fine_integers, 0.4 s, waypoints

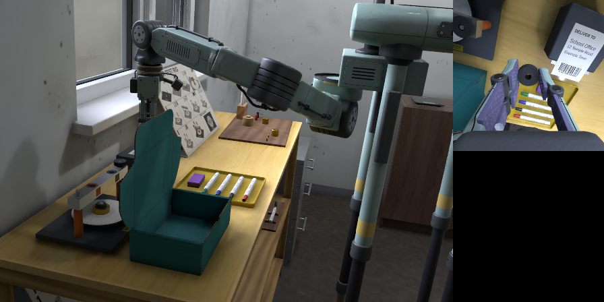R 690 191 175, 0 0 -100, 31 -95 0, 28. Base. Camera 229 1270 521, 21 -92 -32, -97 -25 7
69015,19055,17532,31010,4849,-3,2793,0,0,0

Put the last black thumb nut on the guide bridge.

68980,19077,17525,31007,4849,0,1698,86,5402,-9
